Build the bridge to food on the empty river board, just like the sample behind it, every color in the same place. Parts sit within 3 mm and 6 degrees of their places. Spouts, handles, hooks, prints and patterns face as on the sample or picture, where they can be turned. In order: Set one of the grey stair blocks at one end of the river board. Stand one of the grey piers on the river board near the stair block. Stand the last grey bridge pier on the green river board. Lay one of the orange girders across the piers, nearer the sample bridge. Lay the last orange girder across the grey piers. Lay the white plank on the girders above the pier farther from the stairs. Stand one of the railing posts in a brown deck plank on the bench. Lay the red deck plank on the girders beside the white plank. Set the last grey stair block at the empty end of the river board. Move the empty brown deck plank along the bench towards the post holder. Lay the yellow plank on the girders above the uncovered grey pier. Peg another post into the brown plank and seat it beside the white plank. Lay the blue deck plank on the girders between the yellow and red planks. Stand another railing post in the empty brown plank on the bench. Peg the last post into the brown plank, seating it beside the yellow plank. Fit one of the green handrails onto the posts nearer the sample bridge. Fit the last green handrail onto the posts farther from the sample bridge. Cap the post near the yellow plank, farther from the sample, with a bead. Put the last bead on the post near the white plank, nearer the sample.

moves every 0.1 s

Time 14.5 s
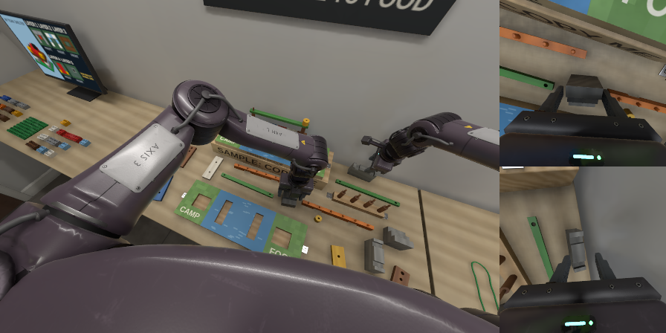C557 R622646345516594529545467583047e623547258 L539661316500600500598500480073e474553309 E508556

L499506499501500499460
L499501499500500500460
hold
L498499499500500500460
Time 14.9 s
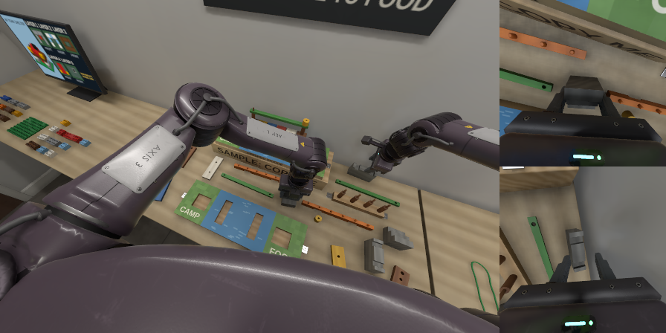C557 R622646345516594529545467583047e623547258 L539662316500600500598500480056e475554309 E508556

L498499499500500500460
R498499499 L498498499500500500490
L497491499500501500490
L493483498500504500490
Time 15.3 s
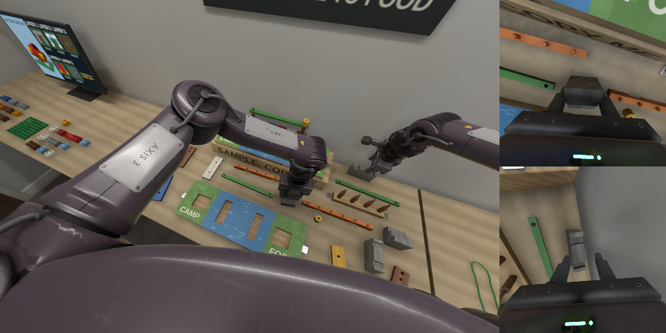C557 R622646345516594529545467583047e623547258 L538660316500600500598500479056e474553309 E508556

L479479498500512500500
L463479497500521500500
L450485497500528499500
L442492496500532500500
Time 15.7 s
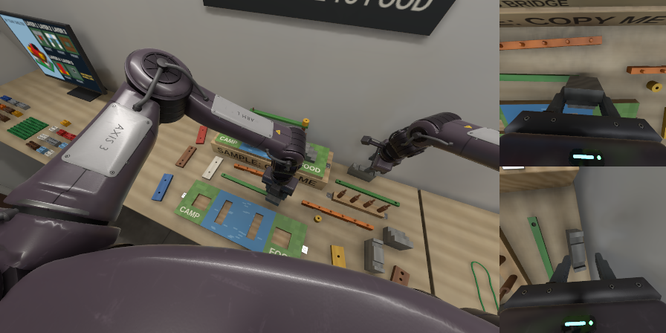C557 R622646345516594529545467583047e623547258 L520652315501600500584500446056e460543313 E508556

L441496495500533500500
R499499499 L441498495500534500500e459479500
L441499495500534500500
L441500495499534500500e451492495
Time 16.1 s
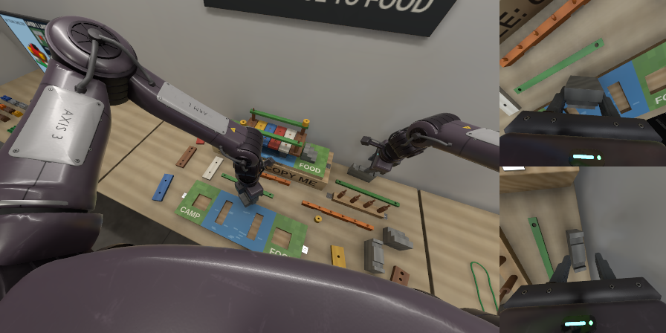C557 R622646345516594529545467583047e623547258 L495652313501600500546500411056e440533313 E508556

L440500496499535500500e439509493
L441499496500534500500e433519488
L440499496501534500500e431522479
L441500496500534500500e432524470
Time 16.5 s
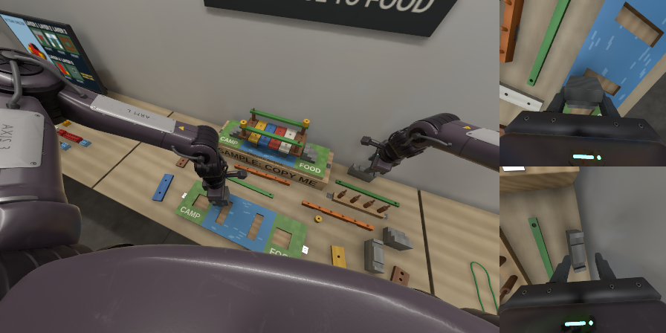C557 R622646345516594529545467583047e623547258 L472652311501600500501500400056e411539306 E508556

L447501496500531501500e443524467
L455503496500526501500e456522468
L470506497500518500500e474515478
L484508499500509500500
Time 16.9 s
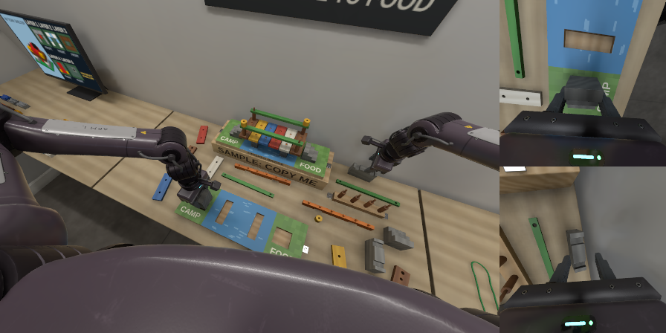C557 R623646345516594529545467583047e624547258 L453654310501600499462499407056e390548293 E508556

L494505500
L499501500500501500500
hold
hold
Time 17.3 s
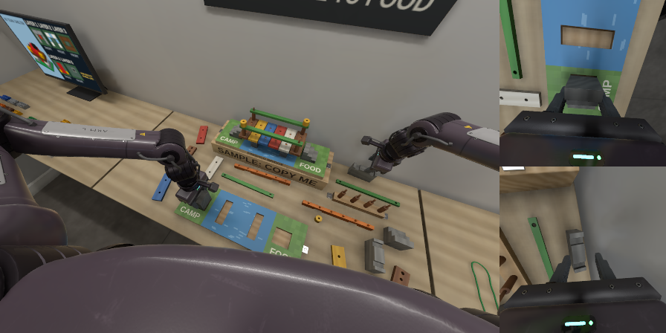C557 R622646345516594529545467583047e623547258 L452655310501600499460499408056e389548292 E508556

hold
hold
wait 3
L500500499
L500502499
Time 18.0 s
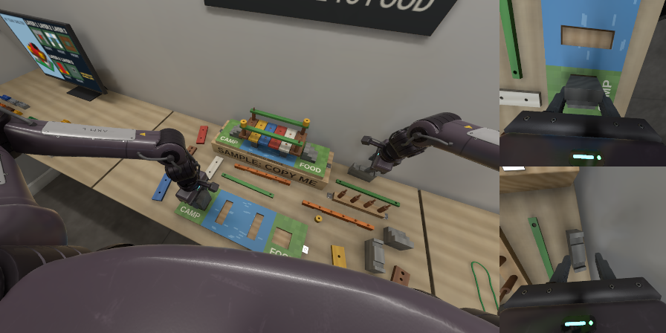C557 R622646345516594529545467583047e623547258 L452655310501600499460499408056e390548292 E508556

L499504499
L499504499
L500503498
L500503498
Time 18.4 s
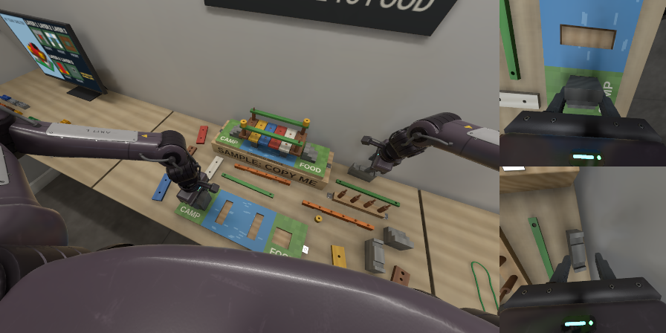C557 R622646345516594529545467583047e623547258 L452656310501600499461499408056e390549293 E508556

L499504499
L499505499
L500498499
hold
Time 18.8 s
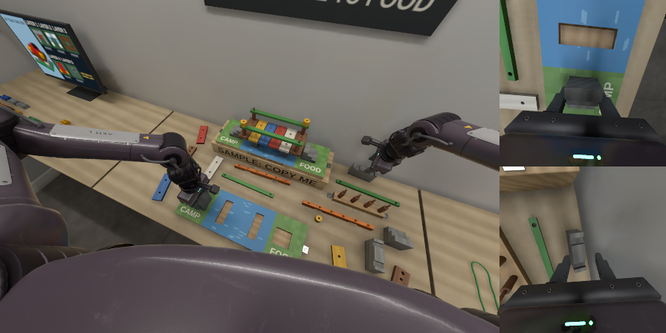C557 R623646345516594529545467583047e623547258 L452657310501600499460499408056e390550293 E508556

hold
hold
hold
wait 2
L499497499
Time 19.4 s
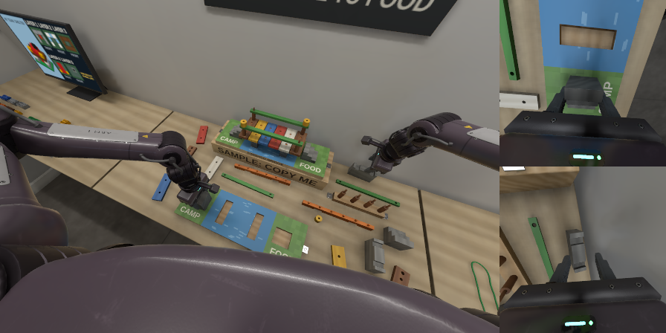C557 R622646345516594529545467583047e623547258 L452657310501600499461499408056e390549293 E508556

L499495499
hold
L499500500500501500500
L499502500
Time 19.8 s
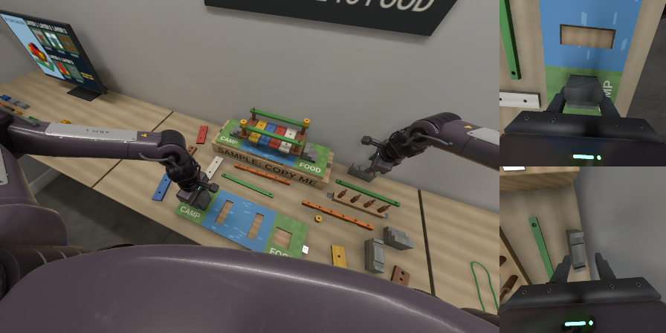C557 R622646345516594529545467583047e623547258 L452656310501600499460499408056e390549292 E508556

L500504499
L500505499
L499505499
L499505499
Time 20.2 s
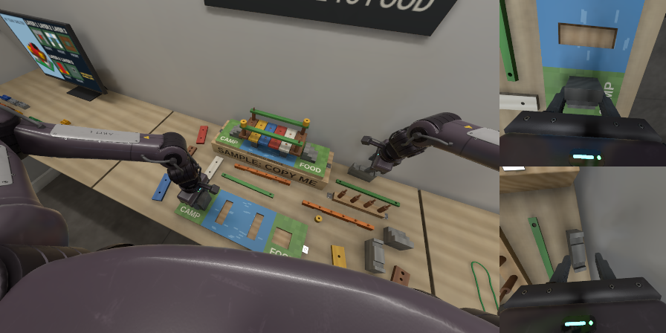C557 R622646345516594529545467583047e623547258 L452658310501600499460499409056e390550293 E508556

L499505499
hold
hold
R499500499 L500499499500500500512
R500507499 L500500499
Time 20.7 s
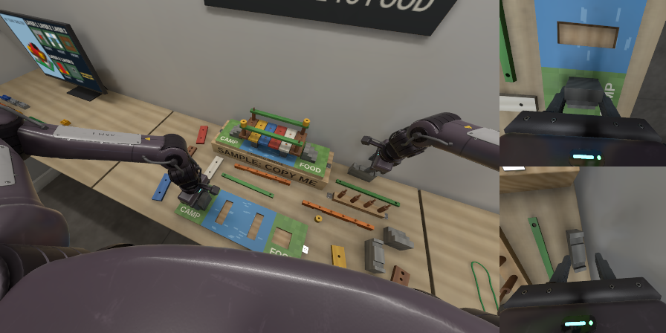C557 R622646345516594529545467583047e623547258 L452659310501600499460499408056e391551293 E508556

R501515499500501500500
R501520499
R500522499
R500519499 L499499499
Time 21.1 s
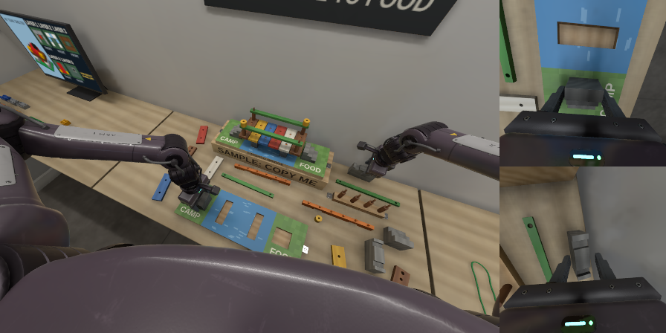C557 R623655345516595529546467583047e622551261 L452660310500600499460499408068e391551293 E508556

R499515499500500500460
R499508499500500500460
R499502498500500500460
hold
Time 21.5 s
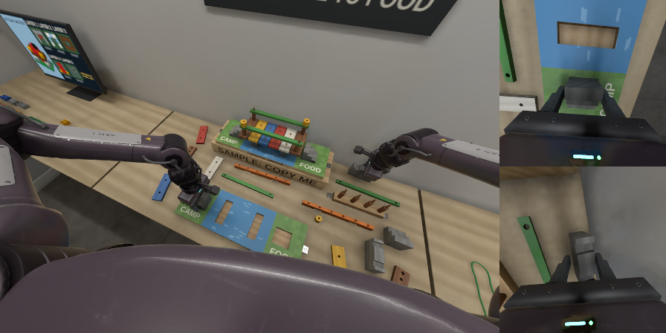C557 R623659345516595528546468583047e621553262 L452659310501600499460499408068e391551293 E508556

hold
R500499499500500500462
R500499500
hold
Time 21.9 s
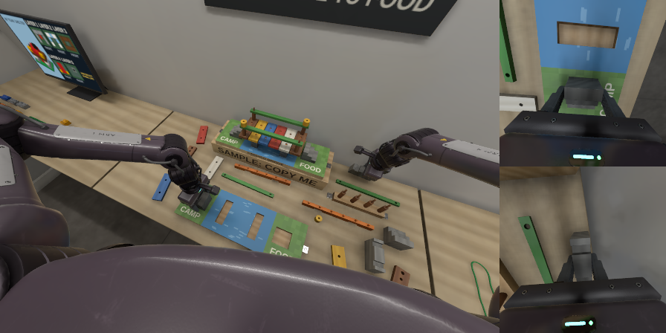C557 R623659345516595528546468583030e621553262 L452659310501600499460499408068e391551293 E508556

hold
hold
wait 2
R498491499 L499490499
R495482498500501500500 L499481499
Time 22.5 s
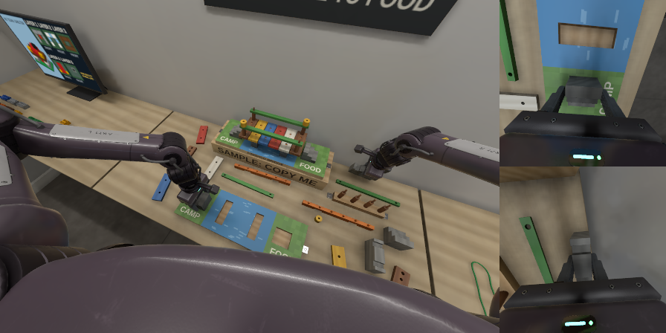C557 R622657345516595528546468583030e621552262 L452657310501600499460499408068e390550292 E508556

R484474494500504502500 L500475499
R470470490500508503500 L500472500
R459468487499511504500 L504472505500498500500
R451467485499513505500 L510474512499496500460
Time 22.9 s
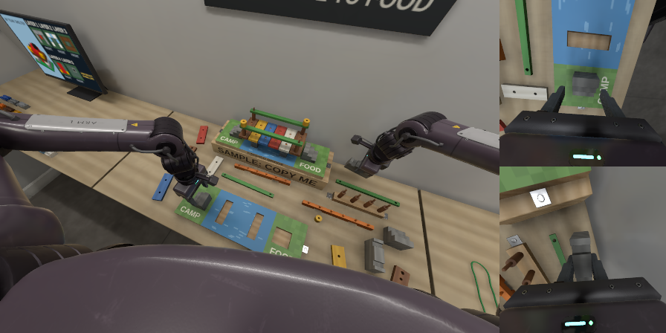C557 R608644341514596526558471576030e623548259 L453645312501600499462499408068e388546291 E508556

R448467485499514505500e495487508 L518473522499494500460
R448468485499514505500 L526469531500491500460
R446471484498515505500 L531468535501489500500e533477523
R444477482498515505500 L533467537501489500465e540471522
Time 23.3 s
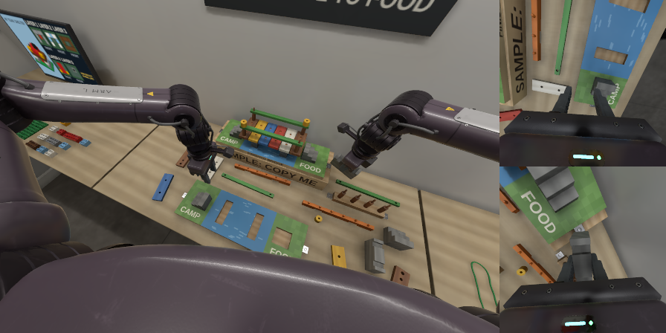C557 R585630334512597521576477561030e621543262 L465631326501600499475499403035e399538299 E508556

R441488482499516505500e482487526 L533466537500489500500e540475519
R440500481498517506500e477488531 L533466537500489500500e542475515
R439507481498517505500e471489534 L532467538501489500500e544476513
R439511481498516505500e467494535 L532468537501489500500e546476509
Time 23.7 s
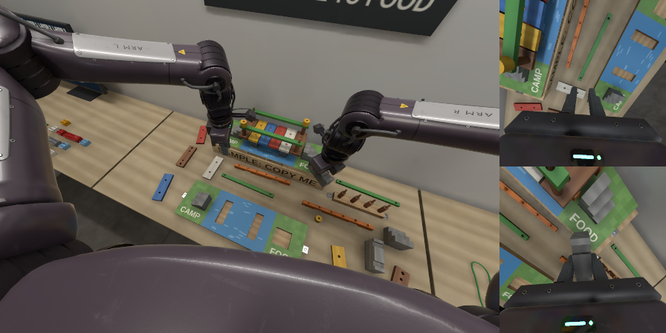C557 R562630327510598517589483543030e611538275 L478618341500600499490499401021e417526305 E508556

R439512481498516505500e465502534 L529472534501489500500e545482507
R440512481498517505500e461503533 L526478529501491500500
R440511481499517504500e456500531 L518492520501494500500
R440511481498517504500e455506528 L509505511501496500500
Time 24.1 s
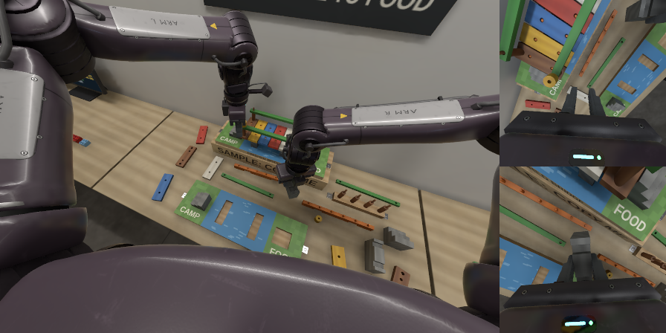C557 R532637317507599511598491517030e593537289 L490610355500600500504500400021e433521308 E508556

R439512481498517504500e454513525 L502516504
R439512482498517504500e450507521 L500522500
R440512482497517504500e447508517 L499523499
R442511482497517503500e450513513 L500518499
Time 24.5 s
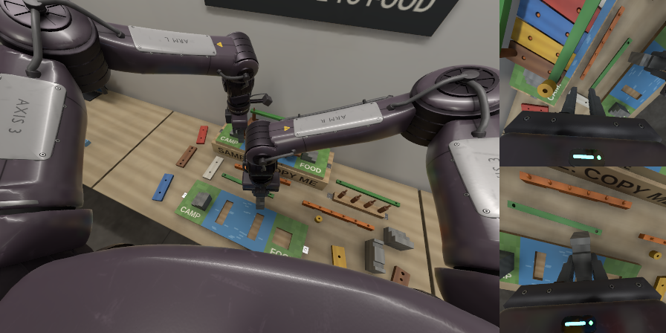C557 R506643309504600505600496491030e572542298 L491620356500600500505500400021e435526310 E508556

R441511481498517503500e447510508 L500510498
R442511481498517503500e446509503 L500503498500500500500
R447511483498515503500
R454511485498513502500
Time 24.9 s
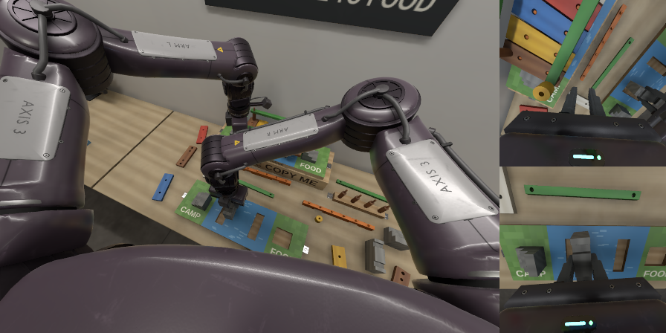C557 R481648302502600501594499467030e549547300 L491621356500600500505500400021e435527311 E508556

R469512490498509501500
R485511495499505501500
R496506498
hold
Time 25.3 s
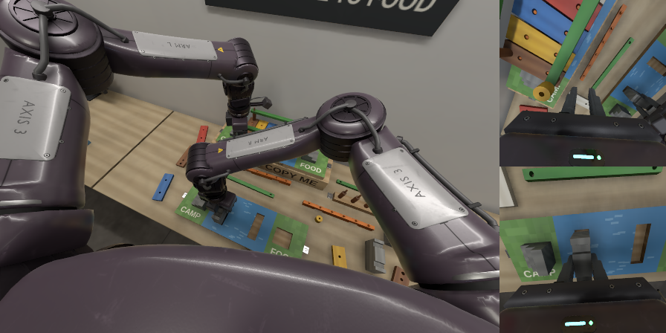C557 R474652300501600499592499461030e541552299 L491621356500600500505500400021e436527311 E508556

R501499499
hold
hold
hold
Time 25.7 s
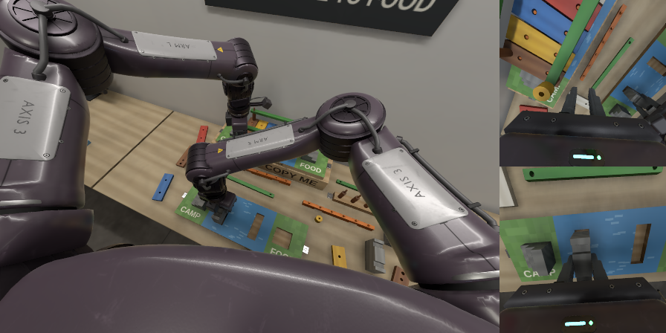C557 R474652300501600500592499461030e540552299 L491621356500600500505500400021e435527311 E508556

R502499499
R503499499
hold
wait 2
R501500499
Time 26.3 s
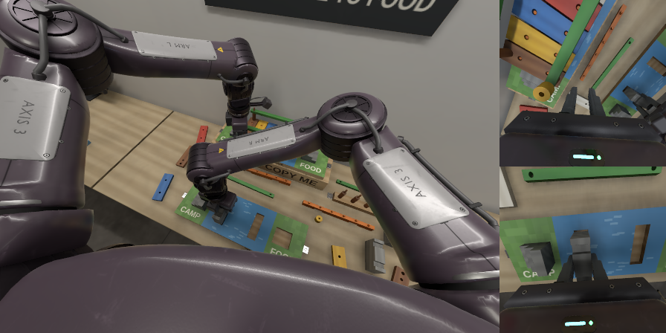C557 R475652300501600500592499461030e541552299 L491621356500600500505500400021e435527311 E508556

R501502500502501501500
R502504500
R502504499501500501500
R501503499
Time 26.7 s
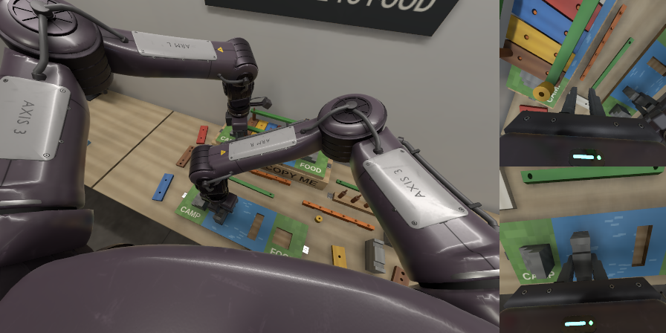C557 R475654300500600501592501460030e542553299 L491621356500600500505500400021e435527311 E508556

R501503498
R500504498
R500504499
R501503499
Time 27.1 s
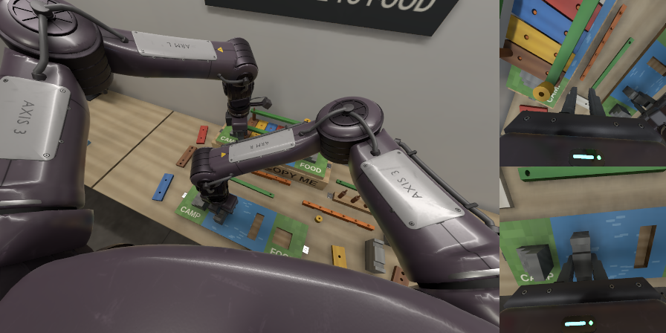C557 R475656300500600501592501460030e541554299 L491621356500600500505500400021e435527311 E508556

R501503499
R501502499
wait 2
R501500499500500500512
hold
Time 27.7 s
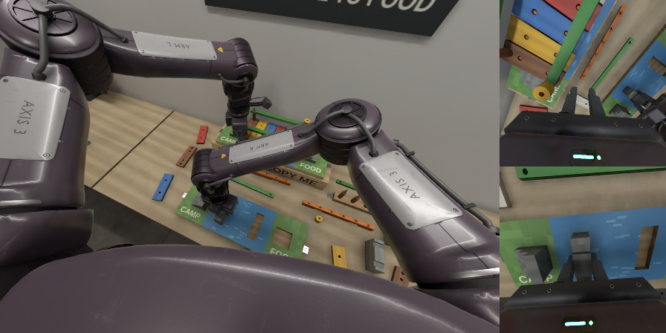C557 R475657300500600501592501460030e541555299 L491621356500600500505500400021e435527311 E508556

hold
hold
hold
hold
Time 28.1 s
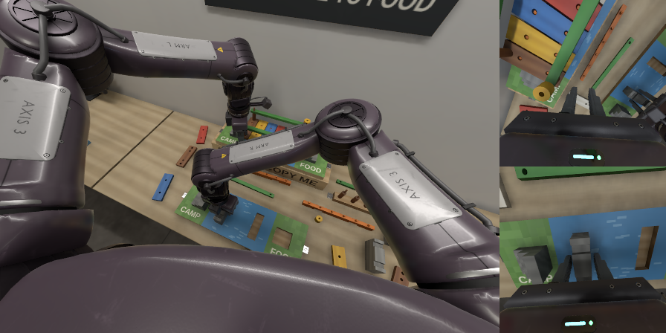C557 R475657300500600501592501460042e541555299 L491621356500600500505500400021e435527311 E508556

R500494499
R501485499
R502479499
R503478499
